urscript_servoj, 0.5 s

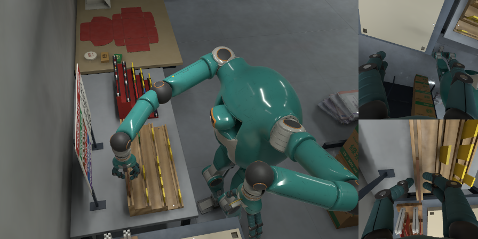R joints 96 14 -61 40 -103 95 58, 584 3 940, -2 -1 -100, -97 25 2, 18, tips 0 -18 146, 12 17 146, -12 17 147. L joints 117 108 -82 113 -64 105 -57, 332 407 1155, 0 0 -100, 0 -100 0, 126, tips 0 75 145, 12 -74 147, -12 -74 147. Torso joints 475. Base. Camera 717 689 2083, -30 -58 -76, -90 42 4
servoj([1.6685, 0.2426, -1.0607, 0.6972, -1.7933, 1.6530, 1.0157]) # right
rq_move(219) # right
set_thumb([0.000, -0.018, 0.146]) # right
set_index([0.012, 0.017, 0.146]) # right
set_middle([-0.012, 0.017, 0.147]) # right
servoj([2.0359, 1.8780, -1.4245, 1.9679, -1.1236, 1.8242, -1.0030]) # left
rq_move(0) # left
set_thumb([0.000, 0.075, 0.145]) # left
set_index([0.012, -0.074, 0.147]) # left
set_middle([-0.012, -0.074, 0.147]) # left
set_torso([0.475])
set_base([0.000, 0.000, 0.0000])

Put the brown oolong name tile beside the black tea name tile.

servoj([1.6505, 0.2344, -1.0697, 0.6916, -1.8004, 1.6311, 1.0127]) # right
rq_move(255) # right
set_thumb([0.000, -0.008, 0.146]) # right
set_index([0.012, 0.008, 0.146]) # right
set_middle([-0.012, 0.007, 0.147]) # right
set_base([0.000, 0.000, 0.0001])
